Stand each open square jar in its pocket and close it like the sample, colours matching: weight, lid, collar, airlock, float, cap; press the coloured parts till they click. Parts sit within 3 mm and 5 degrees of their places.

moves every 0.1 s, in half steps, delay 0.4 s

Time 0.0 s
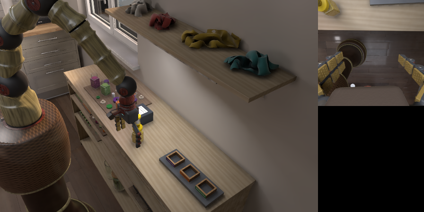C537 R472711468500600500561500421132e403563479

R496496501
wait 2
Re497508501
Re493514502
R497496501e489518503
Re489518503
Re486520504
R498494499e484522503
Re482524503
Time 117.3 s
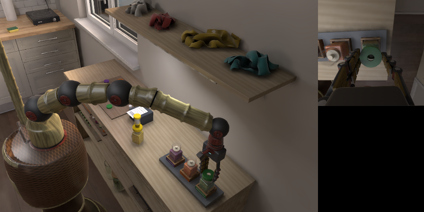C537 R565742445500600500561500421056e464649469

R496494501500500500514
R496492501
hold
hold
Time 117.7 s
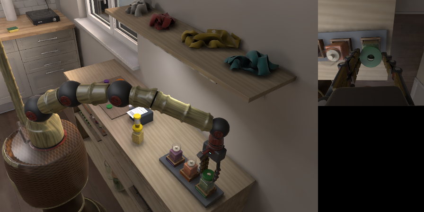C537 R565742445500600500561500421056e465650469

hold
hold
R496494501
R496484501
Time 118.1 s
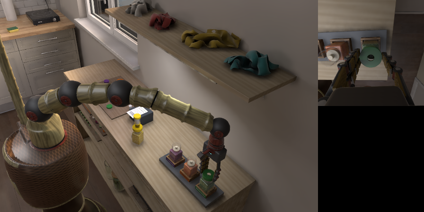C537 R565742445500600500561500421059e464649469

R495470503500500500506
R491466510
R485470520
R474480542
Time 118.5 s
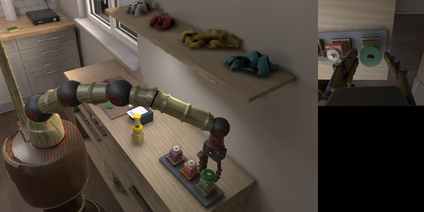C537 R565742445500600500561500421070e464649469

R465480562
R451486585
R443486595
R440490605
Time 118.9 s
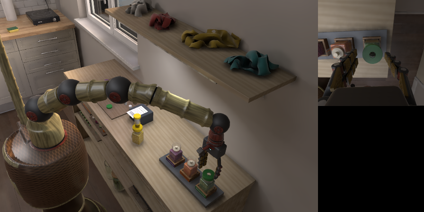C537 R563737446500600500561500421076e463645470

R440492605
R440494606
R440492606
R440492606
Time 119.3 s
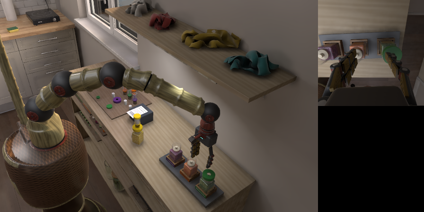C537 R555735462500600500561500421076e456631478

R440492606
R438494606
R440492606
R440494605
